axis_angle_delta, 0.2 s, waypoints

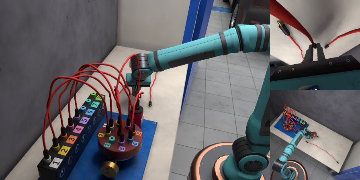R 642 -133 51, 8 -50 -86, 99 16 0, 14. Base. Camera 600 834 704, 4 -83 -56, -99 -10 7

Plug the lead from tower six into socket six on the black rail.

position: 1.5 1.5 4.8; rotation: 0.98 0.16 0.13 9.7; gripper: 0.0
base: 0.0 0.0 0.0
